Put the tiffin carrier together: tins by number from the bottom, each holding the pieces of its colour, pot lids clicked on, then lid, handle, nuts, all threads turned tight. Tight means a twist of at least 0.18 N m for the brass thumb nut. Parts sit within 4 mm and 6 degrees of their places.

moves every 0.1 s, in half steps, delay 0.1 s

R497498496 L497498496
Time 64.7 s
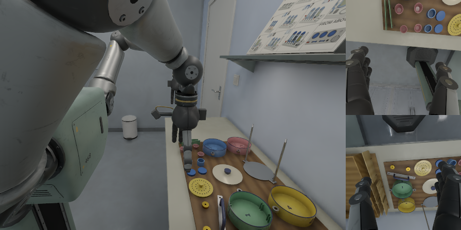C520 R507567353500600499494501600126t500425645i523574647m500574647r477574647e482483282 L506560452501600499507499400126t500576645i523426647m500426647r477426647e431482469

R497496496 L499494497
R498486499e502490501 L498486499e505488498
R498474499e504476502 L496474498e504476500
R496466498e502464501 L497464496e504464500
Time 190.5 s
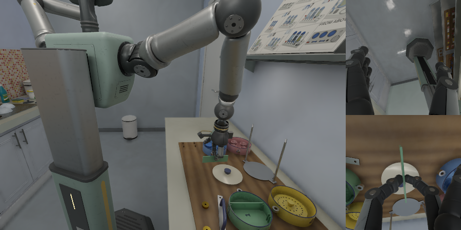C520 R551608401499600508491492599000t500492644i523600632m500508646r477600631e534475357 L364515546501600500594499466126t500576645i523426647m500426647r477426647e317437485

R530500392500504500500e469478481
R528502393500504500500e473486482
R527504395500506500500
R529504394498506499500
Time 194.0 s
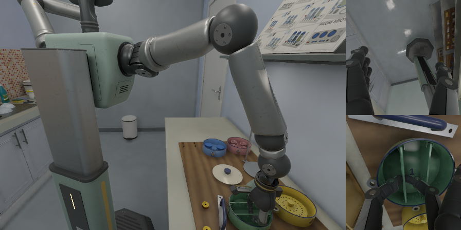C520 R567625345500599510500490599000t500491645i523600632m500509647r477601630e530486348 L364515546501600500594500466126t500576645i523426647m500426647r477426647e317437485

R498498499t500499500i500500501
R498494499t500499500i500498502m500501500
R498480499t500497500i500498502m500503500
R497466501t500493500i500501500m500506500r500501500
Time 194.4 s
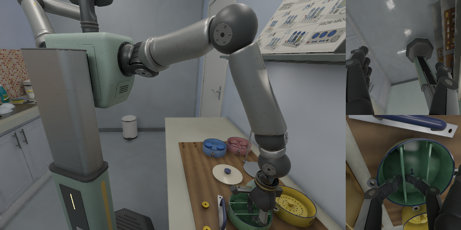C520 R567624345500599510500490599003t500490645i523599632m500510647r477600631e530484348 L364515546501600500594500466126t500576645i523426647m500426647r477426647e317437485

R496460507t500494500i500503497m500504500r500502499
R497462516t500496500i500504497
R499472539r500501499
R501482567i500503497e498484504
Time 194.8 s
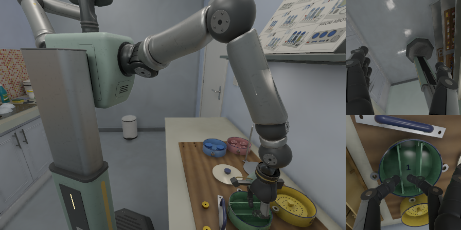C520 R567616348500599510500490599012t500484645i523600632m500515647r477601630e528478349 L364515546501600500594500466126t500576645i523426647m500426647r477426647e317437485

R500490587498500499500i500502498
R499496598496502500500
R498502599496502500500
R497504601496502500500
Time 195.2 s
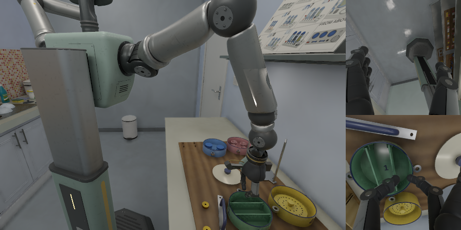C520 R567615367500600508500492600013t500484645i523602630m500515647r477602630e531477352 L364515546501600500594500466126t500576645i523426647m500426647r477426647e317437486

R497506601496500500500
R498506599496500500500
R498506595
R497506592497502501500e531534524
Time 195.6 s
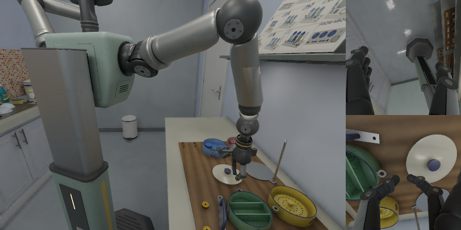C520 R567617389500600504501496600013t500484645i523602629m500515647r477602630e538481358 L364515546501600500594500466126t500576645i523426647m500426647r477426647e317437486

R498504572
R499502548
R498500523
R497500505
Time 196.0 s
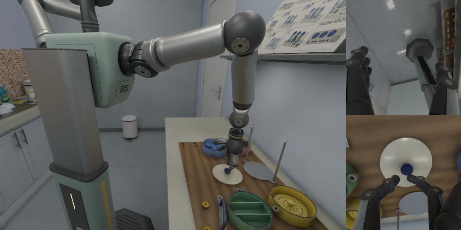C520 R567618403500600503502497600013t500484645i523602629m500515647r477602630e542486361 L364515546501600500594500466126t500576645i523426647m500426647r477426647e317437485

hold
R498498499
Rt500498500m500502500
R498496499t500495500m500505500
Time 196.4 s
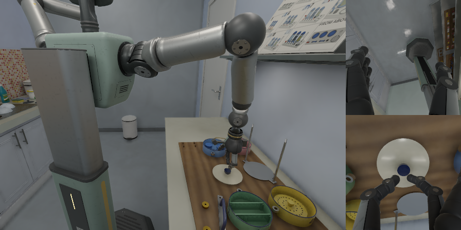C520 R567618404500600503502497600013t500484645i523602629m500515647r477602630e542486362 L364515546501600500594500466126t500576645i523426647m500426647r477426647e317437485

Rt500491500m500508500
Rt500489500m500511500
Rt500488500m500512500
Rt500490500m500510500
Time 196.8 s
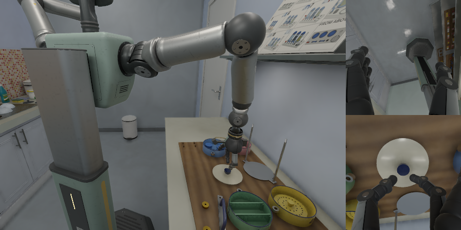C520 R567618404500600503502497600030t500475645i523602629m500524647r477602630e542486362 L364515546501600500594500466126t500576645i523426647m500426647r477426647e317437485

hold
hold
R498502499
R496522500
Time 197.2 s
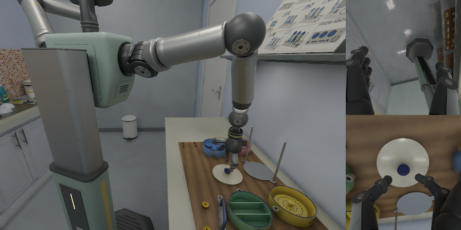C520 R567618404500600503502497600045t500468645i523602629m500531647r477602630e542486362 L364515546501600500594500466126t500576645i523426647m500426647r477426647e317437485

R495542502
R496546503
R497538501
R496520498
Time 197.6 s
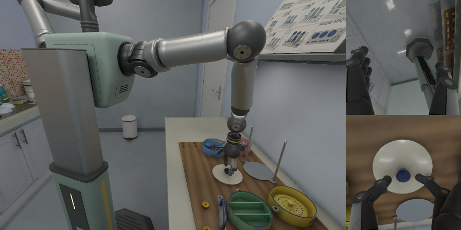C520 R566625404500600503502497600046t500467645i523602629m500532647r477602630e546490365 L364515546501600500594500466126t500576645i523426647m500426647r477426647e317437485

R497504496
hold
R498502499
Rt500501501m500498500
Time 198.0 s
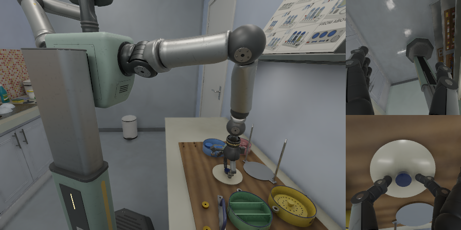C520 R566628404500600503502497600046t500468645i523602629m500532647r477602630e547492367 L363515546501600500594499466126t500576645i523426647m500426647r477426647e317437485

Rt500504501m500494500
R498500499t500508501m500491500
R500500500503500499500t500511500m500489500
Rt500507500m500495500
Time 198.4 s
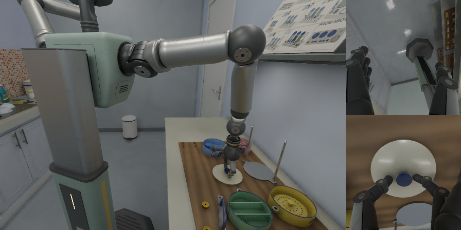C520 R567628404500600503502497600037t500471645i523602629m500525647r477602630e547492367 L363515546501600500594499466126t500576645i523426647m500426647r477426647e317437485

Rt500505499i500499501m500493498r500499501
Rt500507497i500494505m500487495r500496504
Rt500511496m500481493r500494505
Ri500494505r500493506
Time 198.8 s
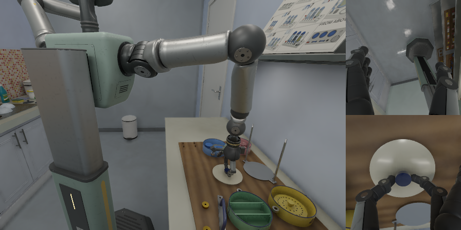C520 R567628404500600503502497600027t500476644i523599632m500521646r477600631e547492367 L364515546501600500594499466126t500576645i523426647m500426647r477426647e317437485

Rt500512496i500494505m500481493r500492506
Ri500493505
Ri500493505r500496503
Ri500494504r500496502
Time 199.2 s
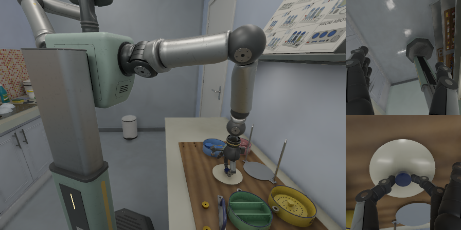C520 R567628404500600503502497600026t500477644i523592638m500521646r477591639e547492367 L364515546501600500594500466126t500576645i523426647m500426647r477426647e317437485

Ri500494504
R496496498
R496482498r500495503
R495466502r500494503
